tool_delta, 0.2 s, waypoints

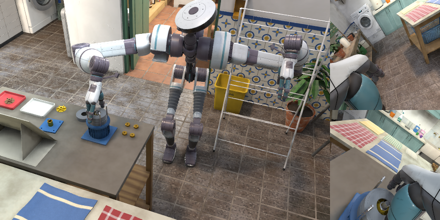R -321 1100 1328, 0 100 0, -32 0 -95, 80, tips 22 -10 153, 22 126 154, 9 54 93. L 661 995 1447, 0 100 0, 17 0 98, 119, tips 21 14 152, 30 -130 154, 6 -130 154. Base. Camera 1253, 2 63 78, 100 -4 0

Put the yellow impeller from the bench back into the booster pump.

R500500470500500500489t499508500i499489501m500500500 L500500500 B500500500
